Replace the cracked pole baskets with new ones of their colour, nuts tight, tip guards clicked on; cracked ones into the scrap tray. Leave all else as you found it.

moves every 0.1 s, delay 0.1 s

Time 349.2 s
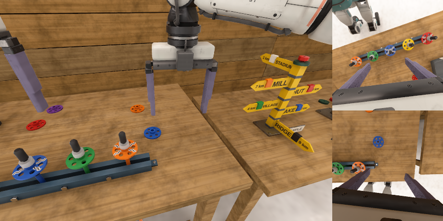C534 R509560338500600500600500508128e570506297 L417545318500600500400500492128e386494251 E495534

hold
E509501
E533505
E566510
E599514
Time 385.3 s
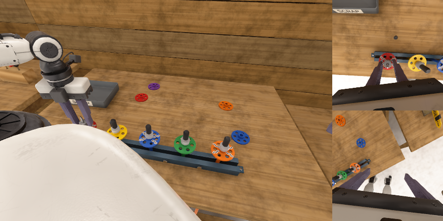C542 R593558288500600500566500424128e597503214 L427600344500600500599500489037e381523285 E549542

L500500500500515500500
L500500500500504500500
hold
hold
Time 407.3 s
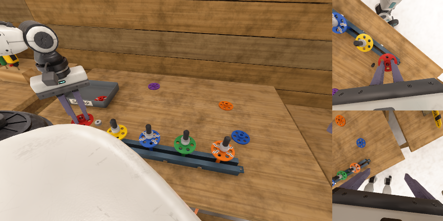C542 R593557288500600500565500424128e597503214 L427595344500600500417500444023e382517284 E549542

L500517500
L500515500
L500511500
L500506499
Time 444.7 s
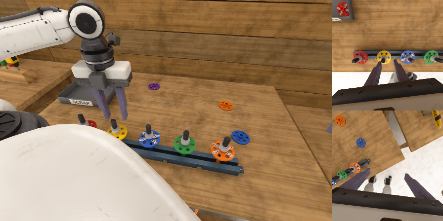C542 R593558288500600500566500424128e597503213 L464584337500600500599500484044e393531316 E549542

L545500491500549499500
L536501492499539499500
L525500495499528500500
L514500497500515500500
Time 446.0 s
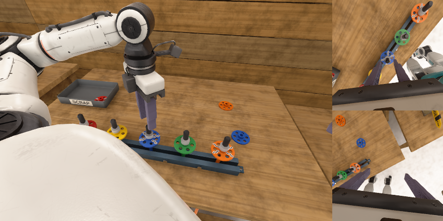C542 R593558288500600500566500424128e597503214 L486586332500600500552500415044e413537337 E549542

L499519501
L500510501
hold
hold
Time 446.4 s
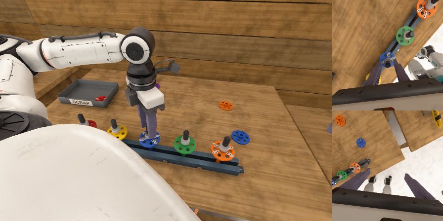C542 R593558288500600500566500424128e597503214 L486595332500600500552500415044e411537335 E549542

L500499499500500500460
L500500500500500500460
L500500500500500500460
hold
L500500500500500500460
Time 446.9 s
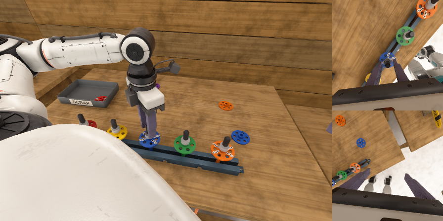C542 R593558288500600500565500424128e597503214 L486595332500600500552500415040e411537335 E549542

hold
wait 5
L500494500
L500486501
L501476501
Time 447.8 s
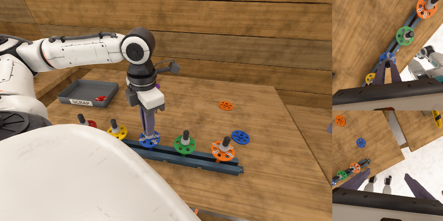C542 R593558288500600500566500424128e597503213 L486595332500600500552500415017e411537335 E549542

L503473504500499500500
L509485515500497500500
L515502525500494500500
L517521528500494501500
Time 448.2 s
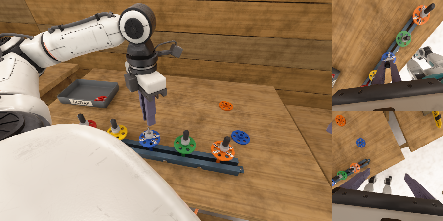C542 R593558288500600500566500424128e597503214 L488585335500600500554500416017e415538338 E549542

L516535526501494500500
L515542524501495499500
L513544523501495499500e509506504
L512545520501496500500e509508504
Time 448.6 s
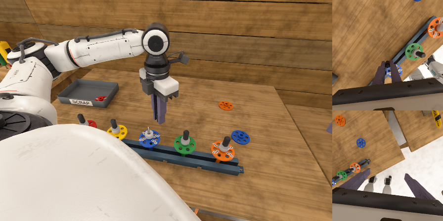C542 R593558288500600500566500424128e597503214 L494596345499600499561500421017e421542341 E549542

L510546517501497499500
L507545511501498499500
L504540507501498499500
L502529503
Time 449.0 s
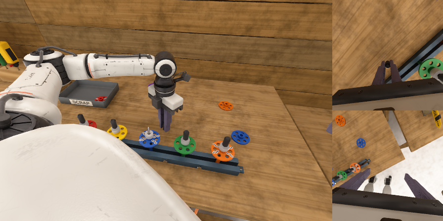C542 R593558288500600500566500424128e597503213 L499618354499600499566500425017e425547342 E549542

L500518501
L500508500
hold
hold
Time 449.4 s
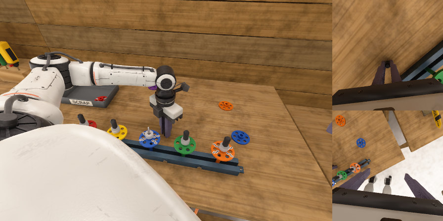C542 R593558288500600500565500424128e597503214 L500627355500600500566500425017e426549343 E549542

L500501499500500500527
hold
hold
hold
hold
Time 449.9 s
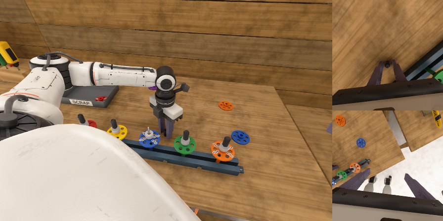C542 R593558288500600500565500424128e597503214 L500627354500600500566500425043e426549342 E549542

hold
L500497500
L500484501500503500500
L500469501500506500500
L500456500500508500500
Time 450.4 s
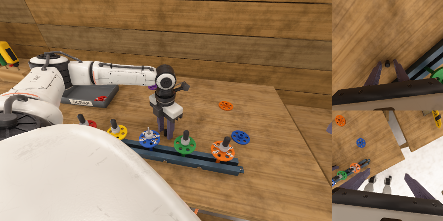C542 R593558288500600500566500424128e597503213 L500624354500600500565500424044e426548342 E549542

L499449499500510501500
L496447493500511501500
L492449486499512500500
L485457475499512500500
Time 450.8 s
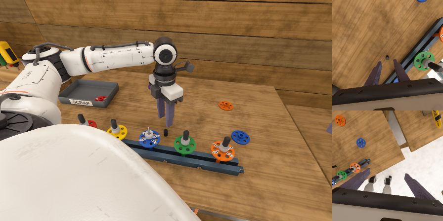C542 R593558288500600500566500424128e597503213 L499603353500600501553500415044e425544343 E549542

L479466465500511501500
L475478460500513501500
L475492460499514501500
L483516473499513500500
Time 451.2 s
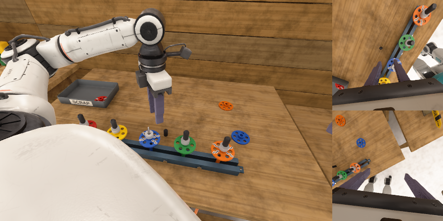C542 R593558288500600500566500424128e597503214 L492588342500600501539501408044e417539339 E549542

L493536487499511500500
L498535495498507501500
L500522499499503500500
L500510500
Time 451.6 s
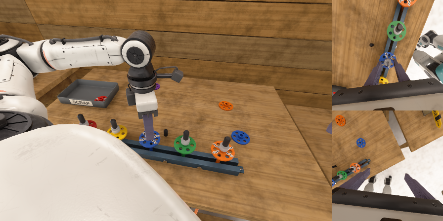C542 R593558288500600500566500424128e597503213 L486598332500600500521500402044e411538335 E549542

L499503499500500500500
L500500500
L501500500500500500460
L501500500500500500460
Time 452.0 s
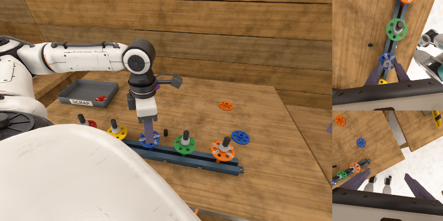C542 R593558288500600500566500424128e597503214 L486601332500600500520500402044e411538335 E549542

L500500500500500500460
hold
L500500500500500500471
hold
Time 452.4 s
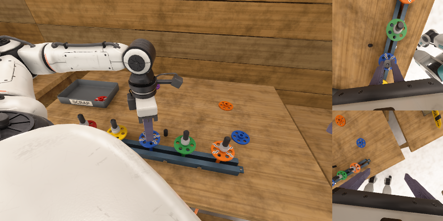C542 R593558288500600500566500424128e597503214 L486601332500600500520500402025e411538335 E549542

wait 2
L500499500500476500500
L500499500500451500500
L500499501500442500500
L500499501500442500500
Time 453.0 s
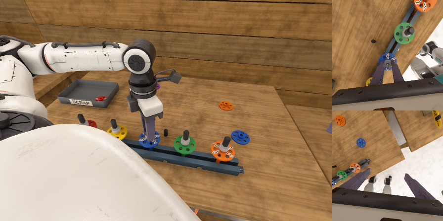C542 R593558288500600500566500424128e597503213 L486601332500600500553500415025e411538335 E549542

L500499501500442500500
L500499501500442500500
L500499501500442500500
L500499501500442500500
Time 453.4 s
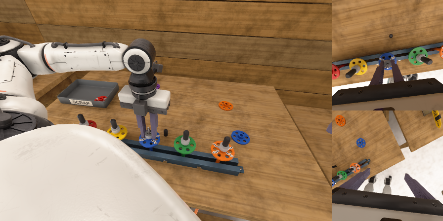C542 R593558288500600500566500424128e597503214 L486601332500600500599500487025e411538335 E549542

L500499501500441500500
L500499501500441500500
L499499501500442500500
L499499501500442500500
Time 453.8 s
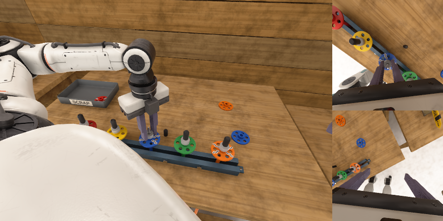C542 R593558288500600500566500424128e597503214 L486601332500600500573500569025e411538335 E549542

L499499501500442500500
L499499501500442500500
L499499501500441500500
L499499500500441500500
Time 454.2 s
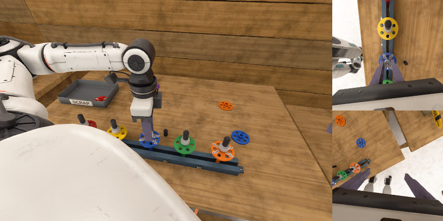C542 R593558288500600500566500424128e597503214 L486601332500600500494500600025e411538335 E549542

L499499500500442500500
L499499500500442500500
L499499500500442500500
L499499500500442500500
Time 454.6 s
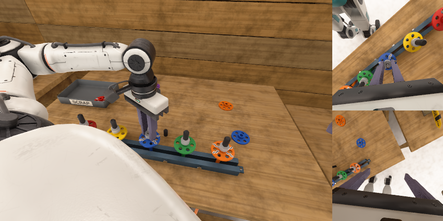C542 R593558288500600500566500424128e597503213 L486601332500600500426500567025e411538335 E549542

L499499500500442500500
L500499500500442500500
L500499500500442500500
L500499500500442500500
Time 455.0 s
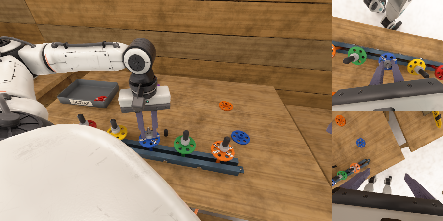C542 R593558288500600500566500424128e597503213 L486601332500600500403500475025e411538335 E549542

L500499500500442500500
L500499500500445500512
L500500500500464500500
L500500500500489500500
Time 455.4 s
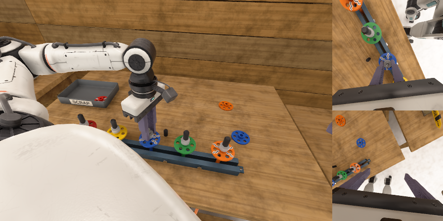C542 R593558288500600500566500424128e597503213 L486600332500600500456500410025e411538335 E549542

L500500500500520500500
L500500500500546500500
L500500500500557500500
L500500500500558500500
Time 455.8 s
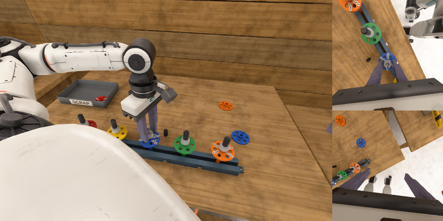C542 R593558288500600500566500424128e597503214 L486600332500600500446500416037e411538335 E549542

L500500500500558500500
L500500500500558500500
L500500500500559500500
L500500500500559500500
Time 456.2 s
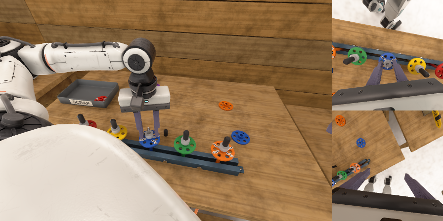C542 R593558288500600500566500424128e597503214 L486600332500600500400500499037e411538335 E549542

L500500500500558500500
L500500500500558500500
L500500500500558500500
L500500500500558500500
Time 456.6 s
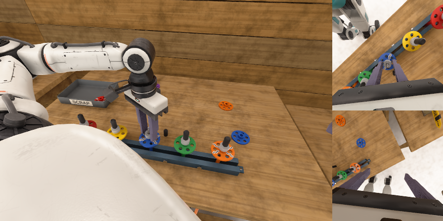C542 R593558288500600500566500424128e597503214 L486600332500600500436500577037e411538335 E549542

L500500500501559500500
L500500500501559500500
L500500500500558500500
L500500500500558500500
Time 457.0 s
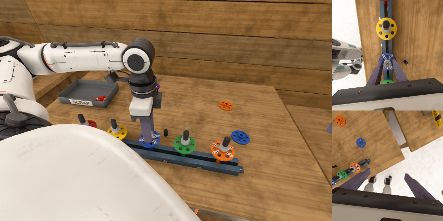C542 R593558288500600500566500424128e597503214 L486600332500600500520500598037e411538335 E549542

L500500500500559500500
L500500500500559500500
L500500500500558500500
L500500500501558500500
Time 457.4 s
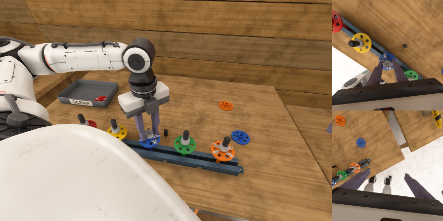C542 R593558288500600500566500424128e597503214 L486600332500600500583500556037e411538335 E549542

L500500500501558500500
L500500500500558500500
L500500500500559500500
L500500500500559500500
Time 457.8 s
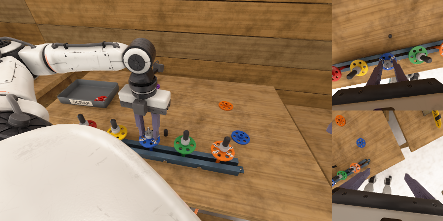C542 R593558288500600500566500424128e597503214 L486600332500600500592500462037e411539335 E549542

L500500500500558500500
L500500500500554500463
L500500500500536500500
L499500500500516500500
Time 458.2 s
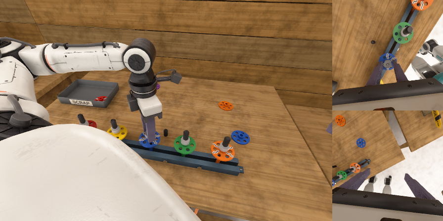C542 R593558288500600500566500424128e597503214 L486600332500600500540500408037e411539335 E549542

hold
hold
hold
hold
hold
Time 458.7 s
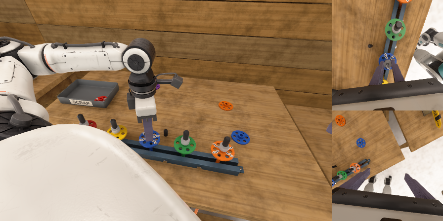C542 R593558288500600500566500424128e597503214 L486600332500600500517500401026e411538335 E549542

L500500500500475500500
L500500500500451500500
L500500501500443500500
L500500501500442500500
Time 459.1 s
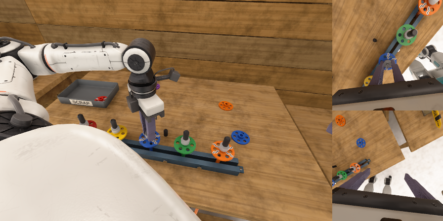C542 R593558288500600500566500424128e597503214 L486600332500600500560500420026e411538335 E549542

L500500501500441500500
L500500501500441500500
L500500501500441500500
L500500501500441500500
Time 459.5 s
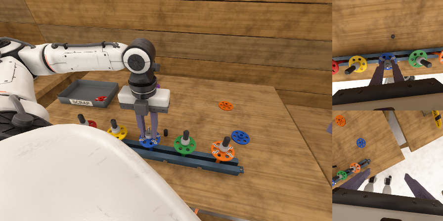C542 R593558288500600500566500424128e597503214 L486600332500600500600500496026e411539335 E549542

L500500501500442500500
L500500501500442500500
L499500501500441500500
L499500501500441500500
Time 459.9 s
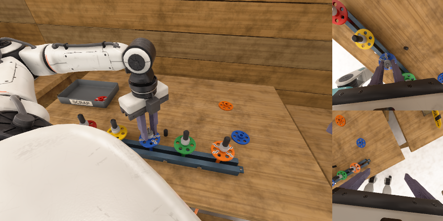C542 R593558288500600500566500424128e597503214 L486600332500600500574500567026e411539335 E549542

L499500501500442500500
L499500501500442500500
L499500501500441500500
L499500500500441500500
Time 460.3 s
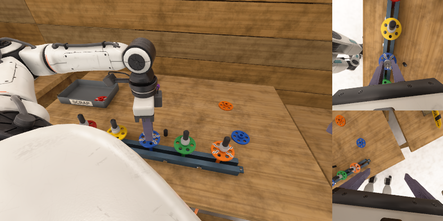C542 R593558288500600500566500424128e597503214 L486600332500600500484500599026e411539335 E549542

L499500500500441500500
L499500500500442500500
L499500500500442500500
L499500500500441500500
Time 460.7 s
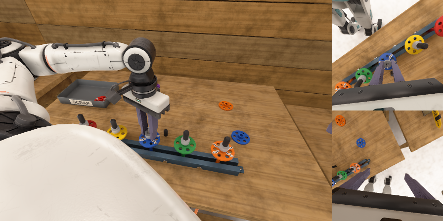C542 R593558288500600500566500424128e597503214 L486600332500600500420500559026e411539335 E549542

L499500500500441500500
L500500500500442500500
L500500500500442500500
L500500500500442500500
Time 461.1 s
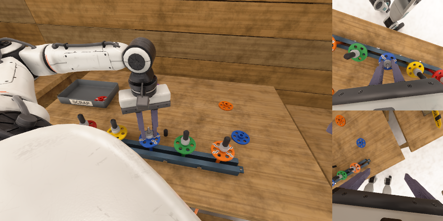C542 R593558288500600500566500424128e597503214 L486600332500600500406500465026e411539335 E549542

L500500500500441500500
L500500500500445500511
L500500500500464500500
L500500500500489500500
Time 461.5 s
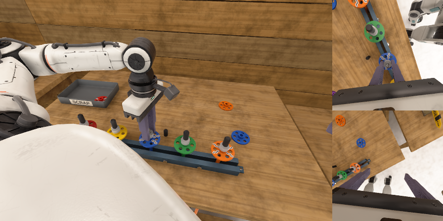C542 R593558288500600500566500424128e597503214 L486600332500600500462500408026e411539335 E549542

L500500500500520500500
L500500500500546500500
L500500500500557500500
L500500500500558500500
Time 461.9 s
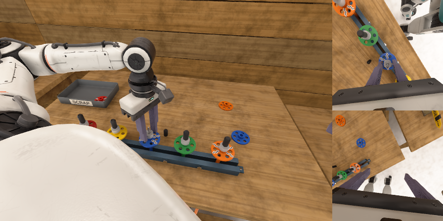C542 R593558288500600500566500424128e597503214 L486600332500600500429500430037e411539335 E549542

L500500500500558500500
L500500500500559500500
L500500500500559500500
L500500500500558500500
